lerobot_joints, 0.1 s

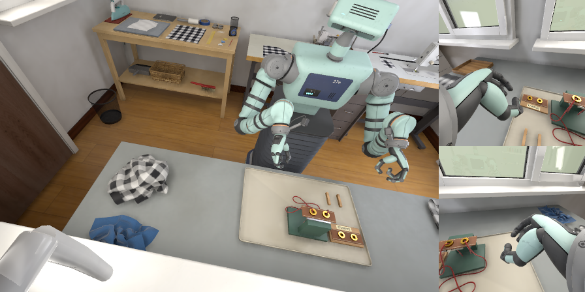R joints 34 20 -7 133 56 -125 121, 507 -163 987, 38 53 -76, 81 -58 0, 9, tips 15 24 91, 14 55 91, 5 37 62. L joints 33 20 -5 138 60 -138 131, 486 187 997, 43 -48 -76, -74 -67 0, 9, tips 15 -24 90, 15 -55 91, 5 -36 62. Torso joints 219. Base. Camera 959 -380 1558, -65 -4 -76, -16 98 9
{"right_j1.pos": 33.5, "right_j2.pos": 20.3, "right_j3.pos": -6.8, "right_j4.pos": 132.9, "right_j5.pos": 55.5, "right_j6.pos": -125.4, "right_j7.pos": 121.1, "right_grip.pos": 12, "right_thumb_x.pos": 14.5, "right_thumb_y.pos": 23.8, "right_thumb_z.pos": 90.6, "right_index_x.pos": 14.5, "right_index_y.pos": 55.0, "right_index_z.pos": 91.4, "right_middle_x.pos": 5.5, "right_middle_y.pos": 36.5, "right_middle_z.pos": 62.5, "left_j1.pos": 32.7, "left_j2.pos": 20.4, "left_j3.pos": -5.3, "left_j4.pos": 138.3, "left_j5.pos": 59.8, "left_j6.pos": -137.7, "left_j7.pos": 131.4, "left_grip.pos": 11, "left_thumb_x.pos": 14.5, "left_thumb_y.pos": -24.1, "left_thumb_z.pos": 90.4, "left_index_x.pos": 14.8, "left_index_y.pos": -55.3, "left_index_z.pos": 91.4, "left_middle_x.pos": 5.5, "left_middle_y.pos": -36.4, "left_middle_z.pos": 62.0, "t1.pos": 218.9, "forward.pos": 0.0, "left.pos": 0.0, "turn_left.pos": 0.0}

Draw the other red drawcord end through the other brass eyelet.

{"right_j1.pos": 32.4, "right_j2.pos": 19.1, "right_j3.pos": -3.7, "right_j4.pos": 136.5, "right_j5.pos": 58.5, "right_j6.pos": -134.1, "right_j7.pos": 125.7, "right_grip.pos": 12, "right_thumb_x.pos": 14.5, "right_thumb_y.pos": 24.0, "right_thumb_z.pos": 90.4, "right_index_x.pos": 14.9, "right_index_y.pos": 54.4, "right_index_z.pos": 91.6, "right_middle_x.pos": 4.7, "right_middle_y.pos": 36.4, "right_middle_z.pos": 62.5, "left_j1.pos": 32.7, "left_j2.pos": 20.5, "left_j3.pos": -5.3, "left_j4.pos": 138.2, "left_j5.pos": 59.7, "left_j6.pos": -137.7, "left_j7.pos": 131.3, "left_grip.pos": 12, "left_thumb_x.pos": 14.5, "left_thumb_y.pos": -24.4, "left_thumb_z.pos": 90.6, "left_index_x.pos": 14.8, "left_index_y.pos": -55.6, "left_index_z.pos": 91.3, "left_middle_x.pos": 5.5, "left_middle_y.pos": -36.5, "left_middle_z.pos": 61.9, "t1.pos": 218.9, "forward.pos": 0.0, "left.pos": -0.1, "turn_left.pos": 0.0}
